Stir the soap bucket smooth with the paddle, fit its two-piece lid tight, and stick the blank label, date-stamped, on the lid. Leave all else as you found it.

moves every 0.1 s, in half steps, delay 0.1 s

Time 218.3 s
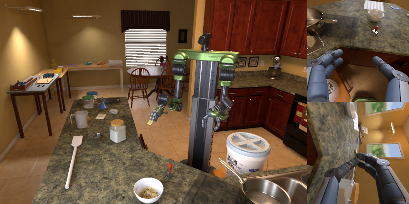C520 R503679632454523414488403480000t500495644i512506646m488506646e563691743 L609672590465565433412501547072t500545646i512456647m488456647e661691684

B471524560
B467528568
B464530573
B464530576
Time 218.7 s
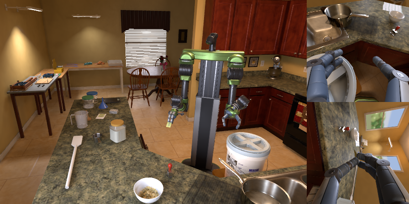C520 R542677619470522407493403479000t500495644i512506646m488506646e578691739 L653672597477564427405500530072t500545646i512456647m488456647e683691697

B464529576
L496498503 B466527572
B469525566
B473522557
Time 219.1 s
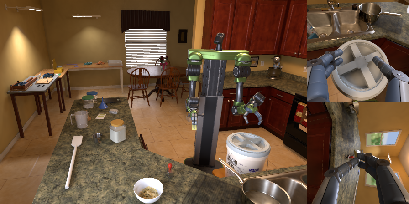C520 R588677612491522403498403478000t500495644i512506646m488506646e597691736 L701672614493564424400500509072t500545646i512456647m488456647e709691718

L494498501 B479518545
B485513532
B492507517
hold
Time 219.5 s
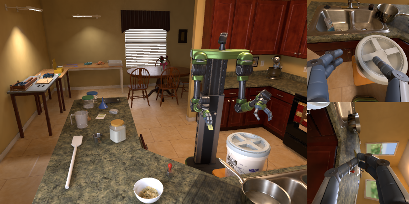C520 R614677613503522403501403478000t500495644i512506646m488506646e609691737 L726672629502564423400500497072t500545646i512456647m488456647e723691735

hold
hold
hold
hold
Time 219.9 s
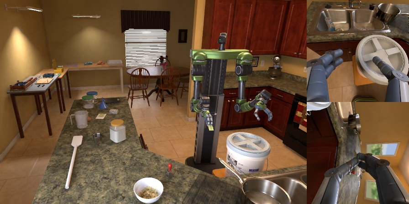C520 R613678612503523403500403477000t500495644i512506646m488506646e610691737 L725672628503564424400500497072t500545646i512456647m488456647e723691736

hold
hold
hold
hold
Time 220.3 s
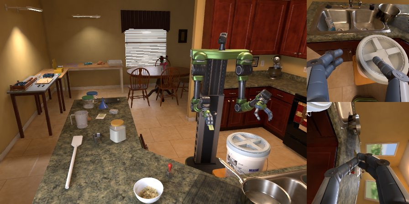C520 R614677612503522403501403478000t500495644i512506646m488506646e610691737 L726672629502564423400500497072t500545646i512456647m488456647e723691736

Rt500516492m500475484
hold
hold
R522500496504496501500 L504496491508502507500t500496500i500504500m500504500
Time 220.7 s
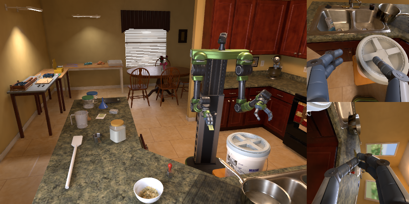C520 R613677612503522403500403478000t500494644i512505646m488505645e610691737 L725672629502564423400500497072t500545646i512456647m488456647e723691736

R546506486511492502500 L509494474515502511500i500505500m500505500
R580510473515488503500 L513496446524504519500t500495500i500505500m500505500
R608516461519484504500 L513498424532506526500t500495500i500505500m500505500
R633518454522482506500 L506504401537506531500t500495500i500505500m500505500
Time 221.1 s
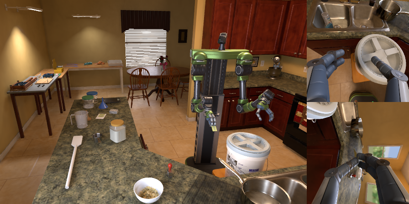C520 R621679610507528404502404472000t500494644i512505646m488505645e611691733 L727672624497571429400493498063t500541646i512461647m488461647e726690729

R649520451524480505500 L499510386539506531500t500495500i500505500m500505500
R657520449526480505500 L491518377537506529500t500495500i500505500m500505500
R659520448526480505500 L482522373534506528500t500495500i500505500m500505500
R659520448524480505500 L473528373532506524500t500494500i500505500m500505500
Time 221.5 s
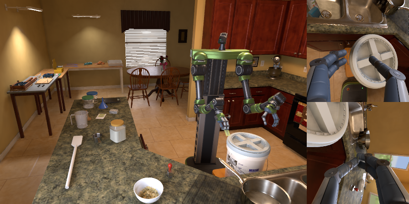C520 R645683601515540410509408461000t500494644i512505646m488505645e616688719 L726674606482582446403477498052t500535646i512466647m488466647e732682708

R661520448523480503500 L470530374527504523500t500494500i500505500m500505500
R661522448521482504500 L468534376525504521500t500494500i500505500m500505500
R659520448521482504500 L467534382522502518500t500494500i500505500m500505500
R647520453519484504500 L468532394517502515500t500494500i500505500m500505500
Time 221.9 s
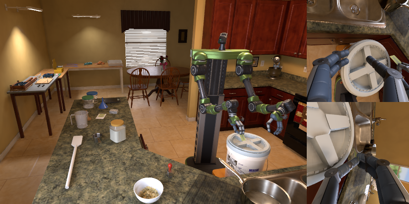C520 R670687592523552417516414451000t500494644i512505646m488505645e627680703 L721680585469587461406465496039t500528646i512472647m488472647e735669689

R632516458517486503500 L471528410515502513500t500494500i500505500m500505500
R606512468515488503500 L475522430510502510500t500494500i500505500m500505500
R577508478511490502500 L481514449508502507500t500494500i500505500m500505500
R547504488 L488508470t500494500i500505500m500505500
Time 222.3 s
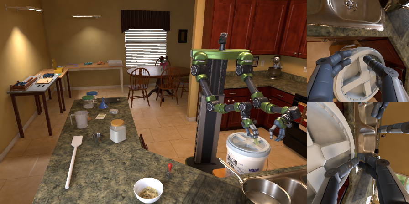C520 R693690585528560425522420444000t500494644i512505646m488505645e641667689 L717685570462587470409458494024t500520646i512478647m488478647e736652673

R523502495 L491502486502500502500t500494500i500505500m500505500
R508498498502498500500 Lt500494500i500505500m500505500
R500498502 Lt500494500i500505500m500505500
Lt500494500i500505500m500505500
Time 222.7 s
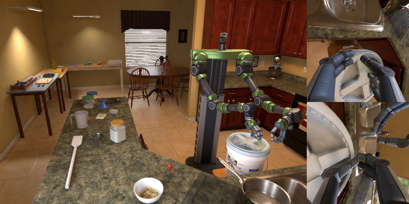C520 R696691584529561427523421443000t500494644i512505646m488505645e642665688 L716685568461587471410458494013t500514646i512483647m488483647e736648670

Lt500494500i500505500m500505500
Lt500494500i500505500m500505500
Li500505500m500505500
Li500505500m500505500
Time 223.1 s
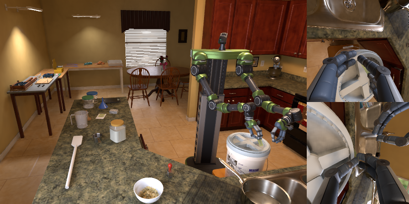C520 R696691584529562427523421443000t500494644i512505646m488505645e642665687 L716685568461587471410458494001t500506646i512489647m488489647e736648670

Li500506500m500506500
R496498503 L497498505t500499499i500501499m500501499
Lt500493496i500505497m500505497
Lt500487493i500510495m500510495
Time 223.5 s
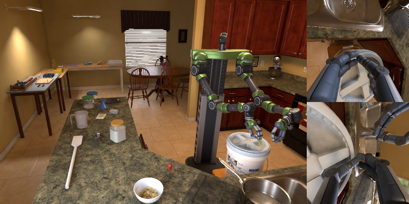C520 R696691584529562427523421443000t500494644i512505646m488505645e642665687 L716685568461587471410458494000t500505646i512493646m488493646e736648670

L497496505t500476484i500520490m500520490
R496498503 Lt500482489i500515493m500515493
Lt500489494i500509496m500509496
Lt500496498i500503499m500503499
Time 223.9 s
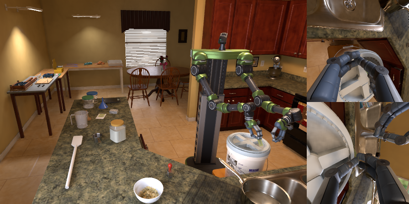C520 R696691584529562427523421443000t500494644i512505646m488505645e642665687 L716685568461587471410458494000t500500643i512497645m488497645e736649671

R496504503 L495500505t500502501i500498501m500498501
R497516505 L489506506t500502501
R496528509 L481514508500498500500i500499500m500499500
R496534511 L474520512t500501500
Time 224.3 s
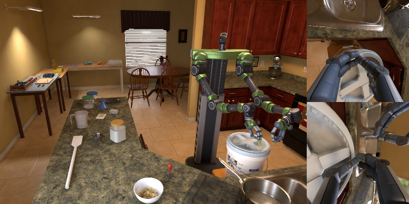C520 R696692584529562427523421443000t500494644i512505646m488505645e642665688 L715686568461587471410458494000t500503644i512494646m488494646e736649671

R495532513 L468524515
R493526516500498500500 L463528518498498498500
R492520518 L461530518
R492518518 L458532523
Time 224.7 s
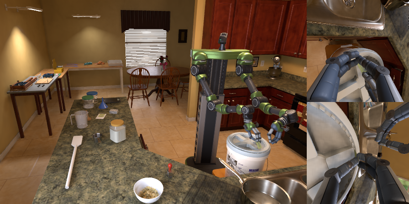C520 R695697586529562427523421443000t500494644i512505646m488505645e641667690 L711690570462587470410458493000t500503644i512494646m488494646e733653673

R492516518 L460526523500498500500
R492516518 L464522522
R492516518 L471520518t500499500
R493518516 L475516516
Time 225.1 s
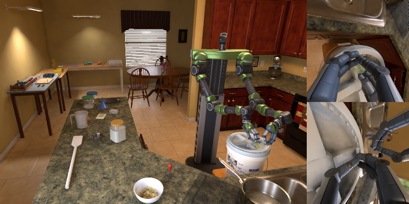C520 R694700588530562427523421443000t500494644i512505646m488505645e640670692 L705695573462587470409458492000t500503644i512494646m488494646e730659677

R495514513 L477516517
L473518520
L470524525
L469528529
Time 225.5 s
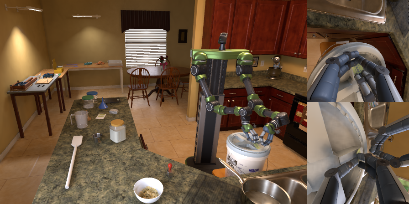C520 R694702590530562427523421443000t500494644i512505646m488505645e639672694 L701698575462587470410458492000t500503644i512494646m488494646e728662680

L473526526
L480526523i500501500m500501500
L487522515
L492522512
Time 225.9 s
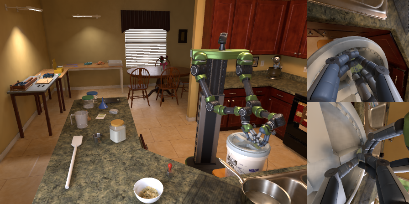C520 R694702590530562427523421443000t500494644i512505646m488505645e639672694 L697702579462587470410458492000t500503644i512494646m488494646e726666684

L495520507
L497518505
L499516504
hold
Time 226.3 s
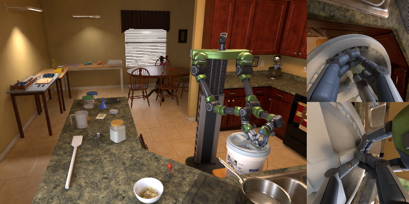C520 R694703590530562427523421443000t500494644i512505646m488505645e639672694 L697705580462587469410458492000t500503644i512494646m488496645e726667685

Lm500498501
hold
hold
Rt500509497i500487493m500487493 Lt500499500
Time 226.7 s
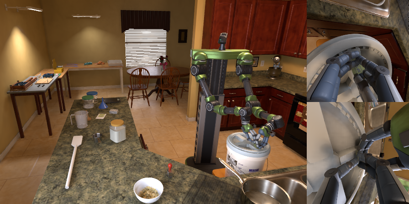C520 R694703590530562427523421443000t500494644i512505646m488505645e639672694 L697705580462587469410458492000t500504644i512495646m488497644e726667685

Rt500499500i500499500m500499500
Rt500498500i500501500m500501500 Lt500500499m500496502
Rt500497500i500503500m500503500
Rt500497500i500504500m500504500
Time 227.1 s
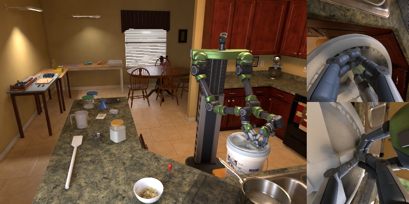C520 R694702590530562427523421443000t500492644i512507646m488507646e639672694 L697705580462587469410458492000t500504644i512495646m488497644e726667685

Rt500495500i500506500m500506500
Rt500493500i500506500
Rt500493501m500504500
Rt500494502m500503501 Lm500495502
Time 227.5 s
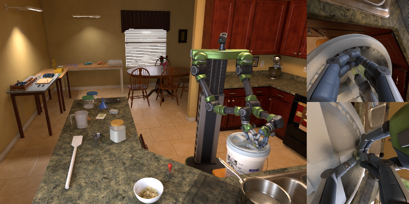C520 R694702590530562427523421443009t500486644i512512646m488512646e639672694 L697706580462587469410458492000t500504644i512495646m488498644e726667685

Rt500496502i500501501 Li500501500
Rt500497501 Lm500496502
R496496503
Rt500499500m500502500
